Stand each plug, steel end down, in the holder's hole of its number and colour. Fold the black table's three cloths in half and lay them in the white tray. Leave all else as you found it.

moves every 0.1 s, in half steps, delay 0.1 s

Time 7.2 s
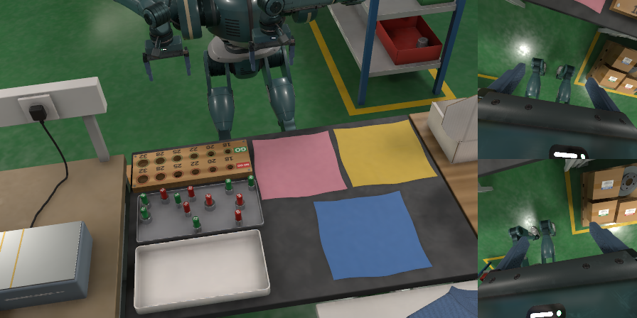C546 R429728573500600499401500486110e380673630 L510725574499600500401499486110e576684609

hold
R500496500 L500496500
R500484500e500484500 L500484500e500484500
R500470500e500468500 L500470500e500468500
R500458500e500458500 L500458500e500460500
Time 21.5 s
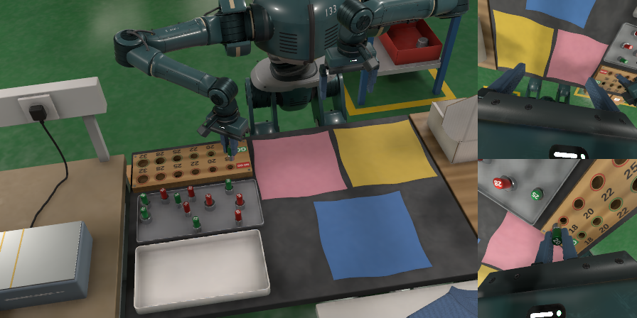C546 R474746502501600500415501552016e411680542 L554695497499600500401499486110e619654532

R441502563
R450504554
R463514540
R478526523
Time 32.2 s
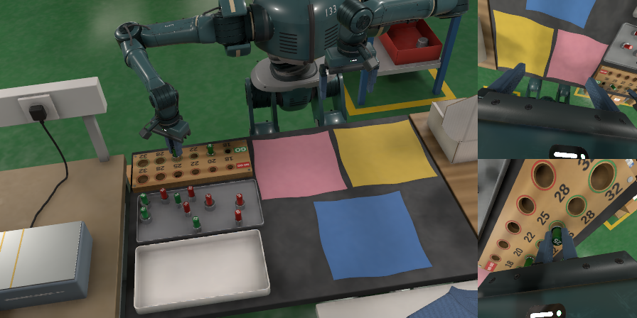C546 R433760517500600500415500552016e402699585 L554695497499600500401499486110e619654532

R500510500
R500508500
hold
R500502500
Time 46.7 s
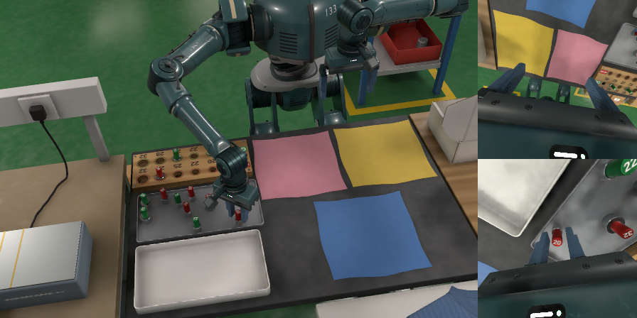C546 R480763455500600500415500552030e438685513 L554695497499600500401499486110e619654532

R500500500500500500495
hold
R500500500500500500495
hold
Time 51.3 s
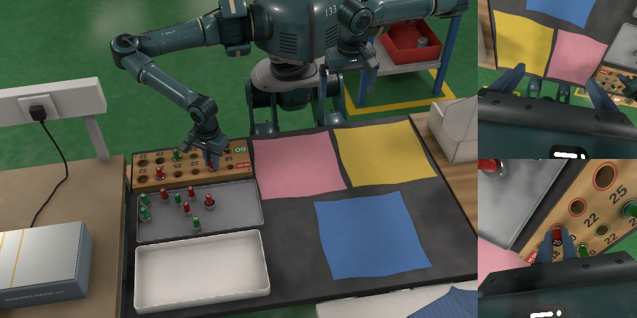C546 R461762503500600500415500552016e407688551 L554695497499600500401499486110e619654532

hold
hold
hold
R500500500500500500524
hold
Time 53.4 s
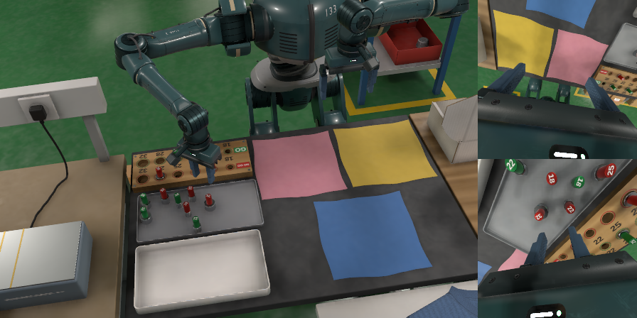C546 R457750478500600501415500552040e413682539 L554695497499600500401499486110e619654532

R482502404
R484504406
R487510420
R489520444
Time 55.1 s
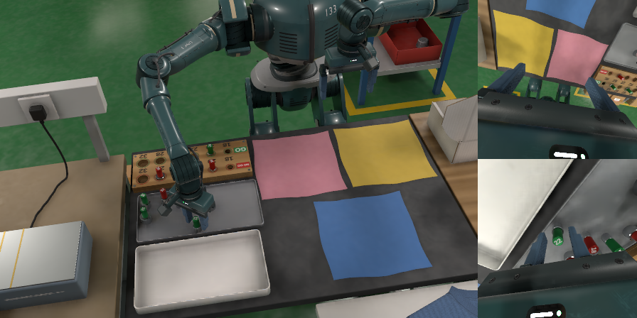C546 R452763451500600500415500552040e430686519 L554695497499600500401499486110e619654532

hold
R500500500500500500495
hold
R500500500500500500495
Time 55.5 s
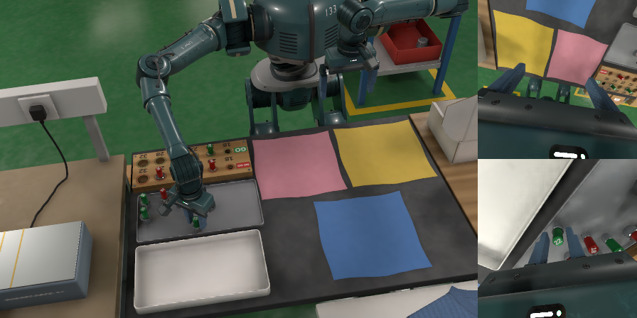C546 R452763451500600500415500553031e430686519 L554695497499600500401499486110e619654532

hold
R500500500500500500495
hold
R500500500500500500495
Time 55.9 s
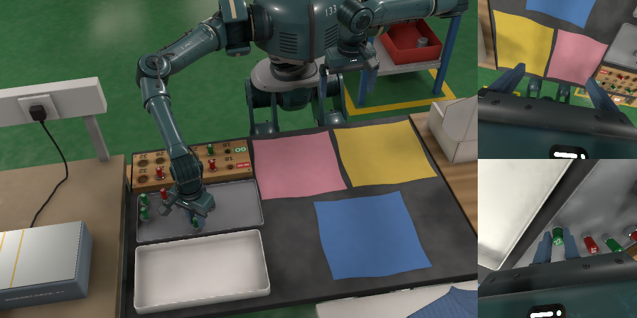C546 R452763451500600500415500553021e430686519 L554695497499600500401499486110e619654532

hold
R500500500500500500495
hold
R500498500500500500495
R500490500
R500478500500500500504
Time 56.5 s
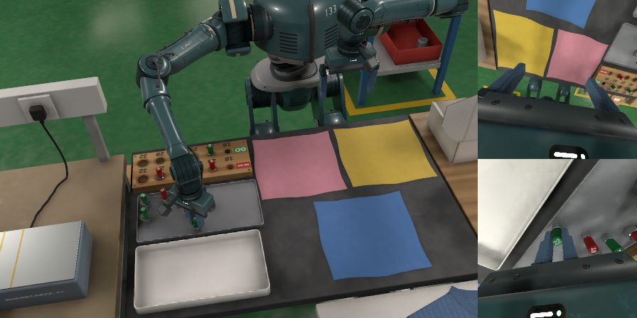C546 R452763451500600500415500552016e429686519 L554695497499600500401499486110e619654532

R499462499
R499448499
R499442504
R499444513
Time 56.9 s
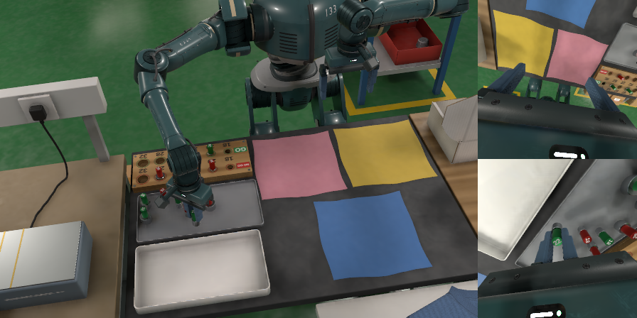C546 R451754451500600500415500553016e428683520 L554695497499600500401499486110e619654532

R498458531
R496474554
R493488575
R492496588
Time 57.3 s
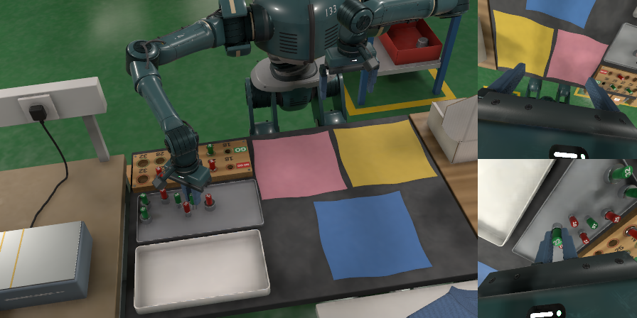C546 R451746460500600500415500552016e423680526 L554695497499600500401499486110e619654532

R491498592e449506570
R491500592e454512570
R492500594e457520575
R492500594e462526576
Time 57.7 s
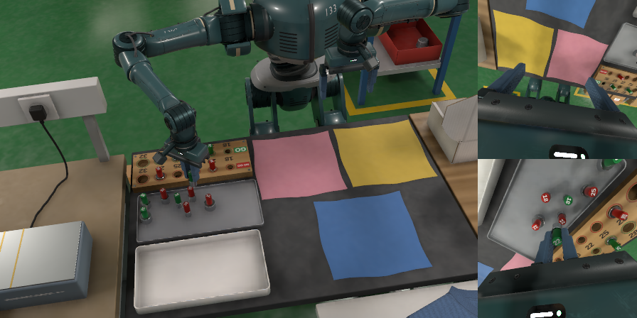C546 R449746480500600499415500552016e411682542 L554695497499600500401499486110e620654532

R491500592
R491498592
R492500594
R492500591
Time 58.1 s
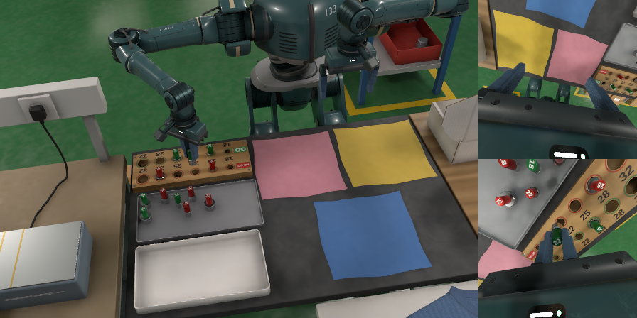C546 R447746501500600499415501552016e404689560 L554695497499600500401499486110e619654532

R493504581
R492512567
R496524543
R498532520
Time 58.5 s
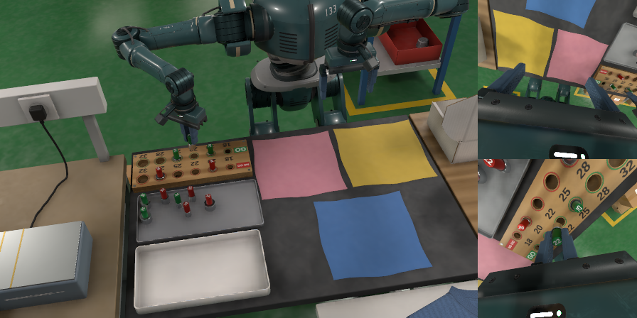C546 R446748517500600500415500552016e402697576 L554695497499600500401499486110e619654532

R499538507e502508507
R499536501
R500526500
R500518500
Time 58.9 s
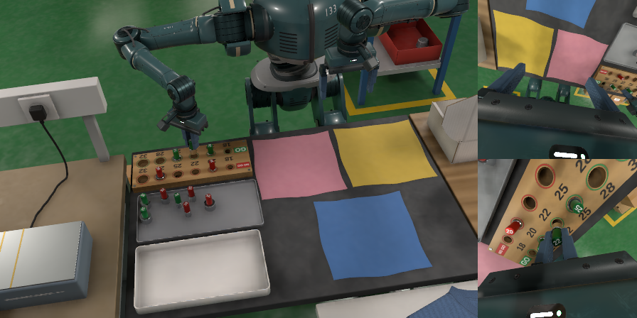C546 R446756518500600500415500552016e402699579 L554695497499600500401499486110e619654532

hold
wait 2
R500500500
hold
R500504500
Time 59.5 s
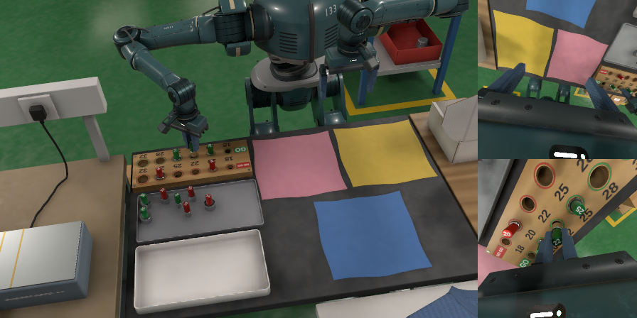C546 R446757518500600500415500552016e402699579 L554695497499600500401499486110e619654532

R500506500
R500508500
R500510500
R500512500
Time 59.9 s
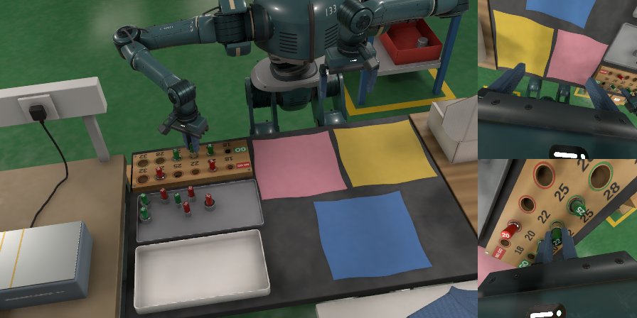C546 R446759518500600500415500552016e402698579 L554695497499600500401499486110e620654532

R500512500
R500512500
R500512500
R500508500
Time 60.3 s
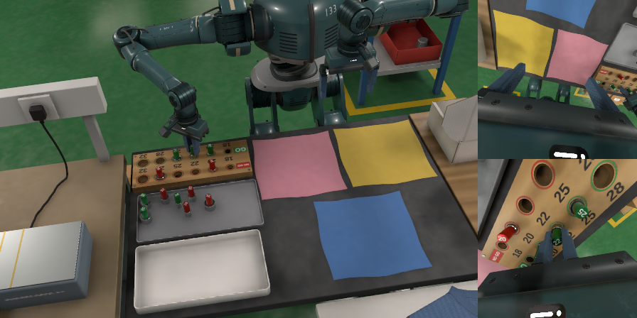C546 R446761518500600500415500552016e402698578 L554695497499600500401499486110e619654532

R500504500
hold
hold
hold
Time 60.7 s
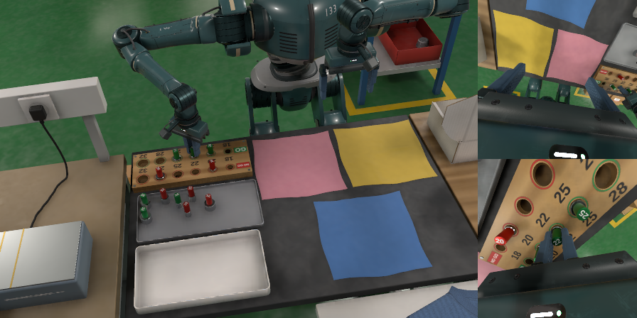C546 R446763518500600500415500552016e402698578 L554695497499600500401499486110e619654532

R501500501500500500524
hold
R500500500
hold
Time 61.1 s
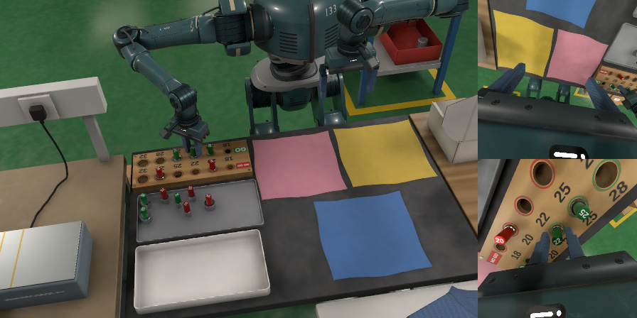C546 R446763519500600500415500552034e402698578 L554695497499600500401499486110e619654532

hold
hold
R500496500
R500486500
R500470500
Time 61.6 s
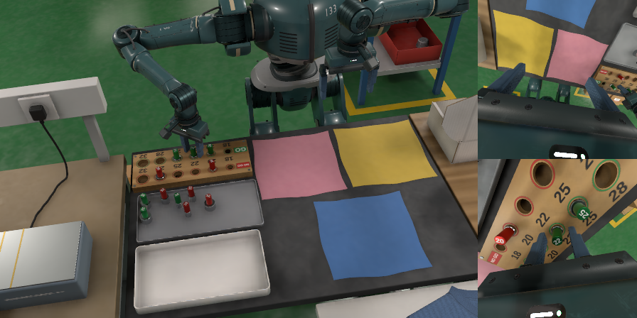C546 R446762518500600500415500552040e402698578 L554695497499600500401499486110e619654532

R500454497
R501450487
R500458470
R501472446
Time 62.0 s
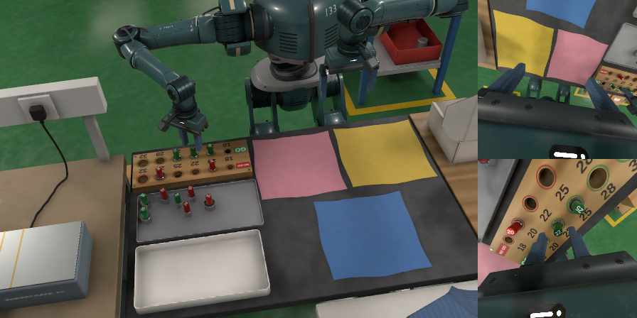C546 R446754517500600500415500552040e402698578 L554695497499600500401499486110e619654532

R501488422
R501498408
R502502404
R502502407
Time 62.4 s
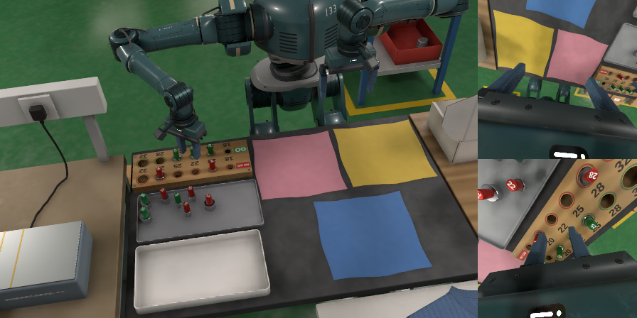C546 R446750502500600501415500553040e403691563 L554695497499600500401499486110e619654532

R501504408
R501510422
R501518446
R499528469
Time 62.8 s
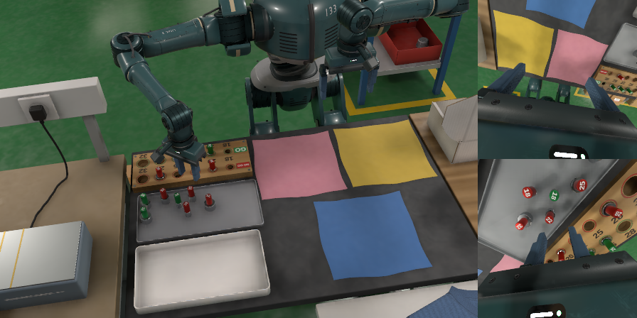C546 R446751482500600501415500552040e409685546 L554695497499600500401499486110e619654532

R498536487
R500538497
R500536500
R499530501e504502493
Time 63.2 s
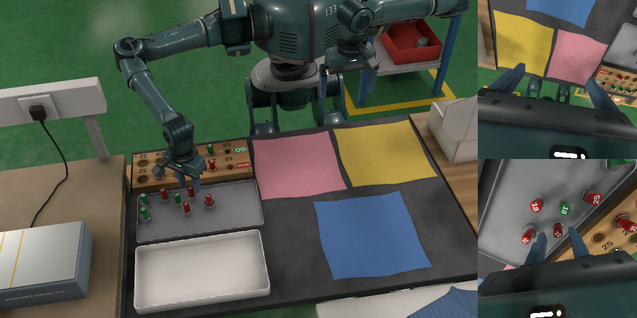C546 R446758478500600500415500552040e411686542 L554695497499600500401499486110e619654532

R500522500e501496499
R501512501
hold
hold
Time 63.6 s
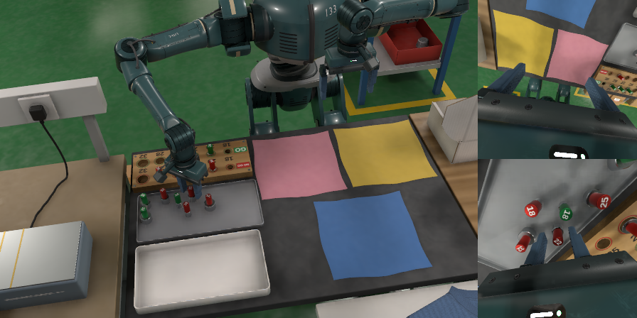C546 R446763478500600500415500552040e412686541 L554696497499600500401499486110e619654532

hold
R500502500500500500495
hold
R500500500500500500495
R500500500500500500495
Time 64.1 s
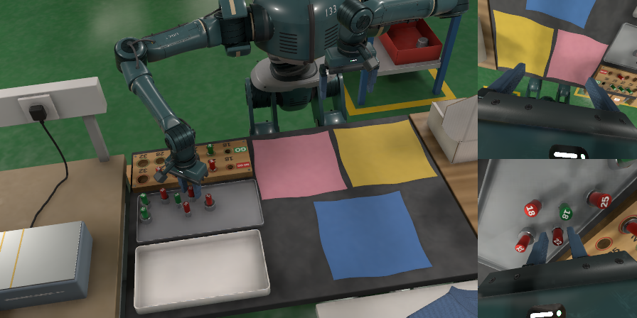C546 R446763478500600500415500553035e412686541 L554695497499600500401499486110e619654532

R500500500500500500495
R500500500500500500495
R500500500500500500495
R500500500500500500495
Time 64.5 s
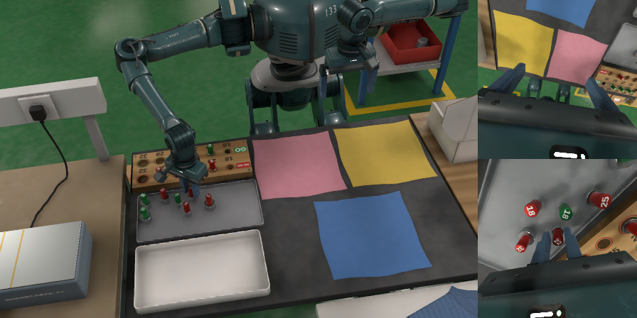C546 R446763478500600500415500553025e412686541 L554695497499600500401499486110e619654532

R500500500500500500495
R500500500500500500495
R500500500500500500495
R500500500500500500495
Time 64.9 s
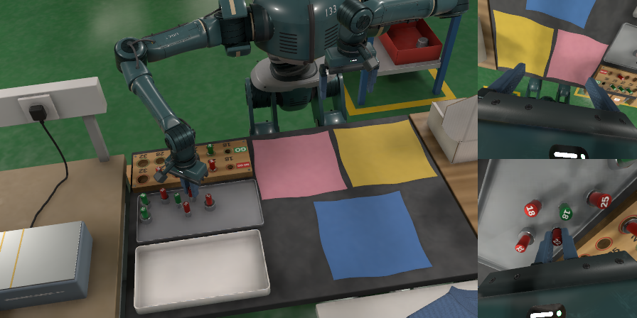C546 R446763478500600500415500553017e411686541 L554695497499600500401499486110e619654532

hold
R500500500500500500495
R500498500
R500490500500500500504
R500480500
R500464500
R500450500
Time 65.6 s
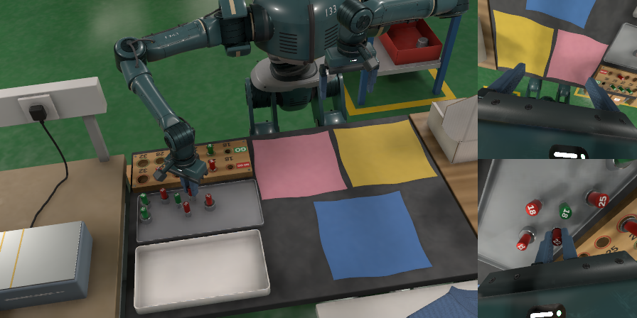C546 R446761478500600500415500553016e411686541 L554695497499600500401499486110e619654532

R499444501
R499446507
R502458524
R504472545
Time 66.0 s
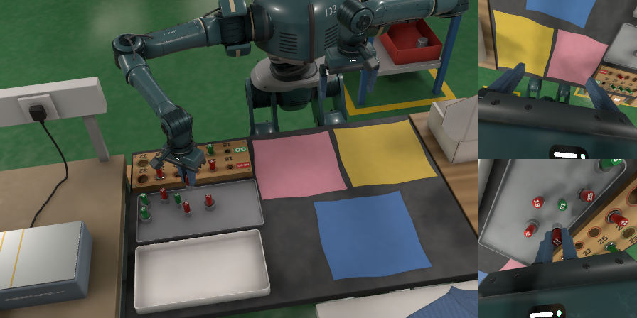C546 R446750479500600500415500553016e410684544 L554695497499600500401499486110e619654532

R504484566
R503494579
R503506573
R505512559
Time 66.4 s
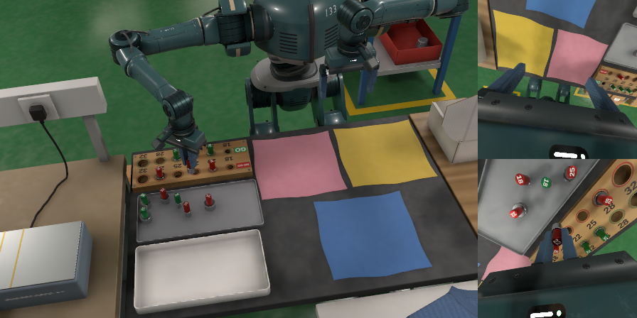C546 R447746492500600500415500552016e405688555 L554695497499600500401499486110e619654532

R504524537
R501532517
R500536506
R501534501
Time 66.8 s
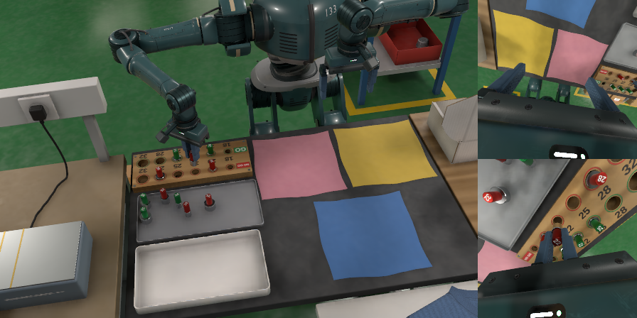C546 R448751501500600500415500553016e403691561 L554695497499600500401499486110e619654532

R500526500
R500516500
R500508500
hold
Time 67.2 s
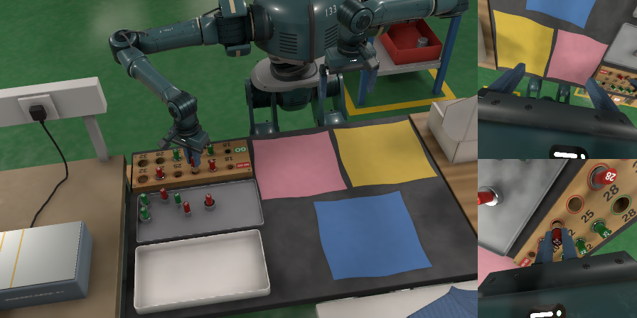C546 R448757501500600500415500553016e404691561 L554695497499600500401499486110e619654532

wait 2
R500500500
R499502499
R499506499
R500510500
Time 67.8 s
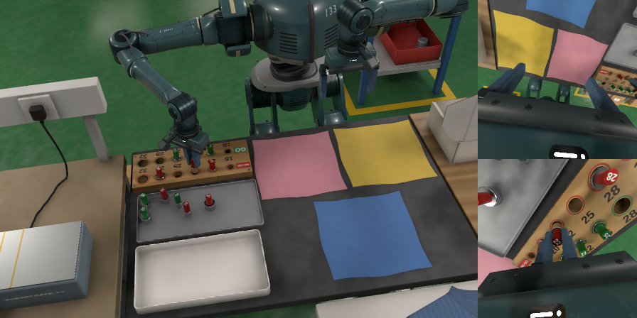C546 R448757501500600500415500553016e404691561 L554695497499600500401499486110e619654532

R500510500
R500510500
R500512500
R500512500
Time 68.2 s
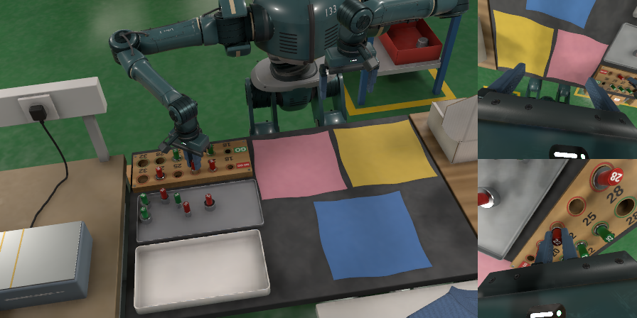C546 R448760501500600500415500552016e404691560 L554695497499600500401499486110e619654532

R500510500
R500508500
R500506500
hold
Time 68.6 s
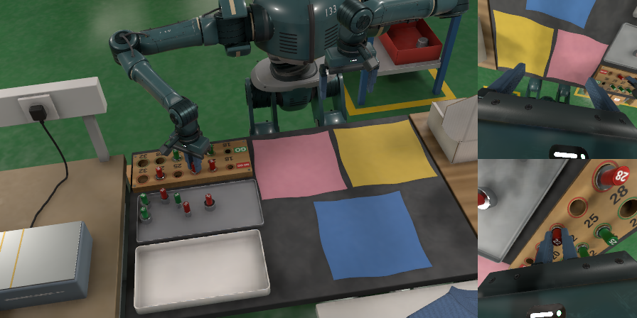C546 R448762501500600500415500553016e404691560 L554695497499600500401499486110e619654532

hold
hold
R500500500500500500524
hold
hold
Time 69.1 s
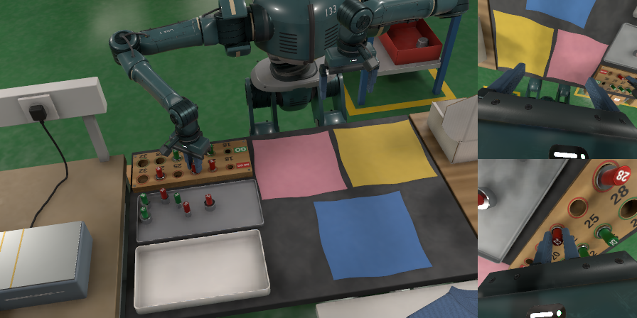C546 R448762501500600500415500553024e404691560 L554695497499600500401499486110e619654532

hold
hold
hold
R500494500
R500484500
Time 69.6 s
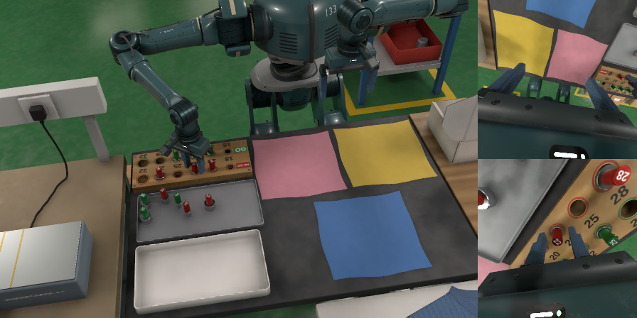C546 R448762501500600500415500553040e404691560 L554695497499600500401499486110e619654532

R500470500
R500456500
R500450492500496500500
R498458479500490500500
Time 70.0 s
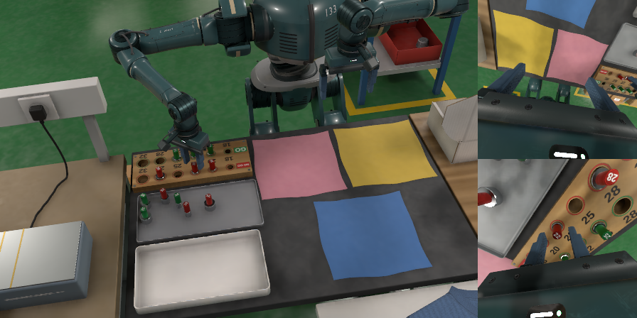C546 R448756501500600500415500553040e404691561 L554695497499600500401499486110e619654532

R496472461500484500500
R497488442500476500500e515476454
R495498432501472501500e519472447
R495502429500470500500e523478443
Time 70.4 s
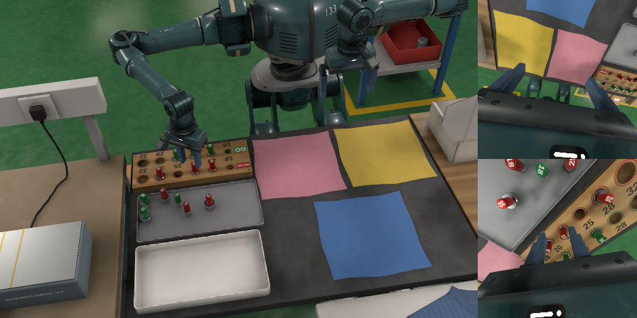C546 R447749493500600500409500542040e405688555 L554695497499600500401499486110e619654532

R492502430500470500500e525482447
R492502430500470500500
R495502429500470500500
R496504434499472499500
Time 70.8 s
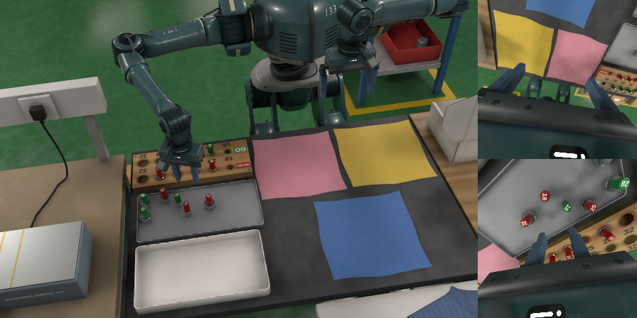C546 R445750477500600501402500520040e411683543 L554695497499600500401499486110e619654532

R495510444497476500500
R496520461499484501500
R498528479500490500500
R498536493
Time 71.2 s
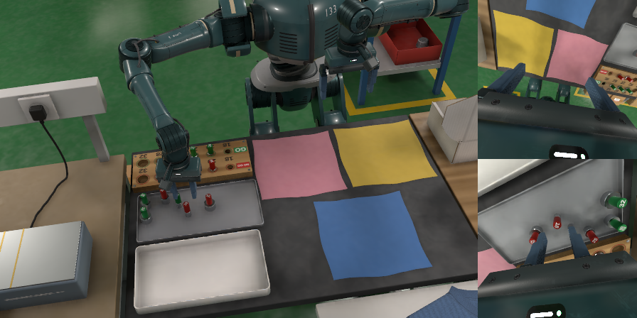C546 R444752465500600500400500502040e417683533 L554695497499600500401499486110e619654532

R499538499
R499536501
R500530500
R500522500
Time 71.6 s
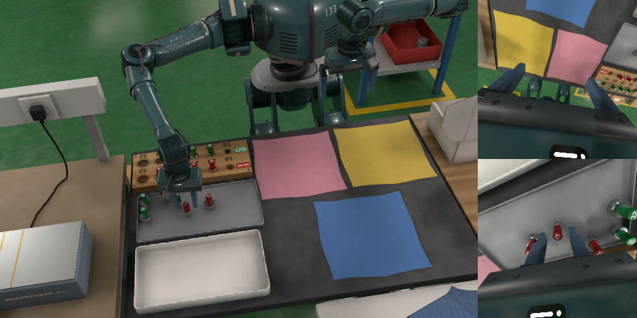C546 R444760464500600501400500500040e418685531 L554695497499600500401499486110e619654532

R500512500
R500504500
hold
hold
R500500500500500500495
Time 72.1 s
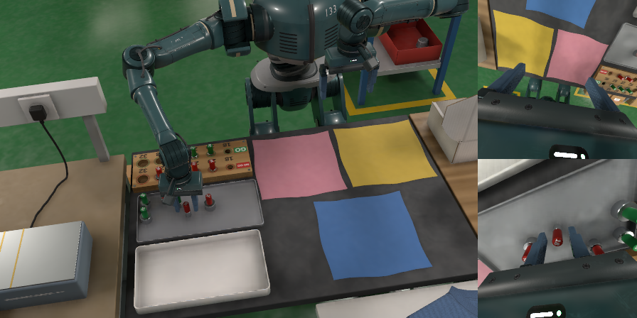C546 R444763464500600500400500500040e418686531 L554695497499600500401499486110e619654532

hold
R500500500500500500495
R500500500500500500495
hold
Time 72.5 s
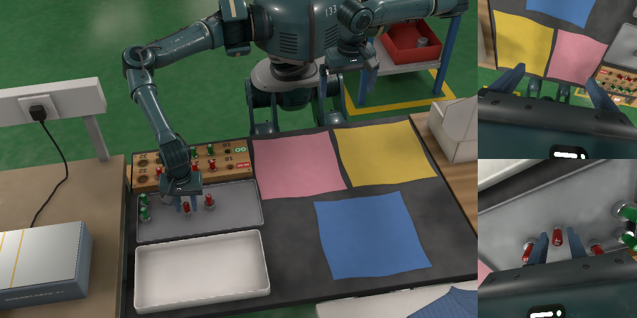C546 R444763464500600500400500500030e418686531 L554695497499600500401499486110e619654532

R500500500500500500495
hold
R500500500500500500495
hold
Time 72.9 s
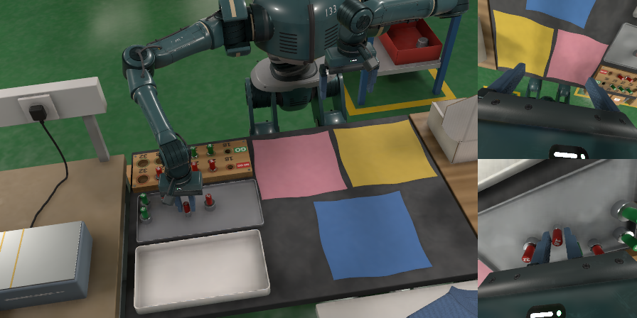C546 R444763464500600500400500500021e418686531 L554695497499600500401499486110e619654532

R501500501500500500495
hold
R500500500500500500495
hold
R500500500500500500495
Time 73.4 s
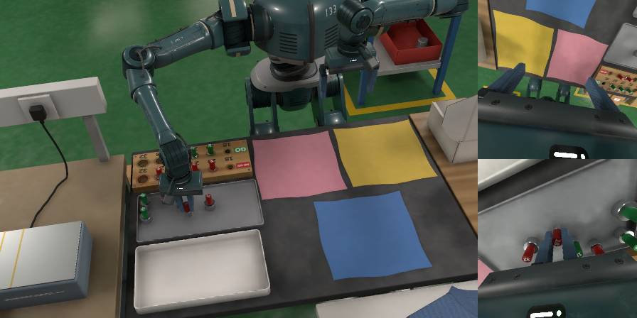C546 R444763464500600500400500500016e418686531 L554695497499600500401499486110e619654532

R500494500500500500504
R500486500
R500470500
R500454500
R501444501500502500500e497478506
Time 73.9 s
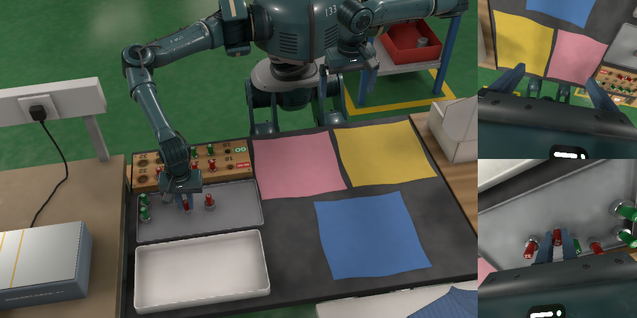C546 R444760464500600500400500500016e418686532 L554695497499600500401499486110e619654532

R504442504
R510450515500508500500
R522466532500516500500
R534482545500522500500
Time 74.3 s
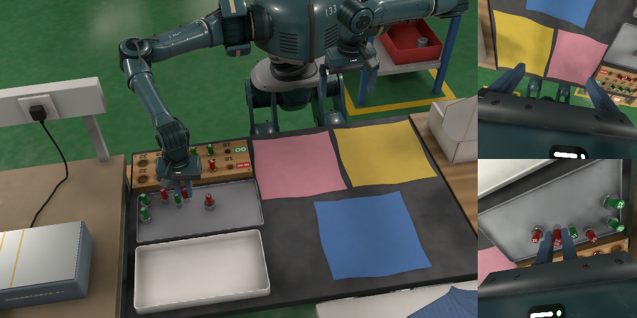C546 R445748466500600500400500503016e416682534 L554695497499600500401499486110e619654532

R542494558500526500500
R546498562500528500500
R548500563500528500500
R546500565501530499500
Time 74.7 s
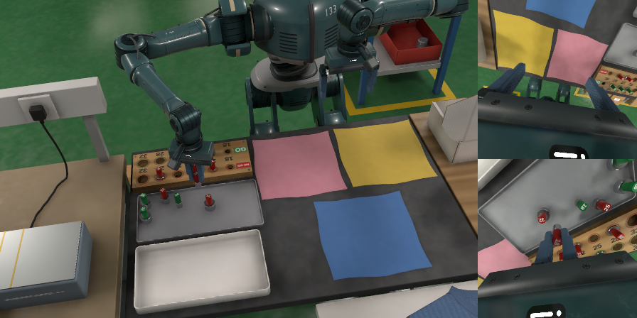C546 R454746478500600499402500522016e413682540 L554695497499600500401499486110e619654532

R546498565503530500500
R546500565501530501500
R548500563500530500500e495496509
R545502561501528499500e500492503
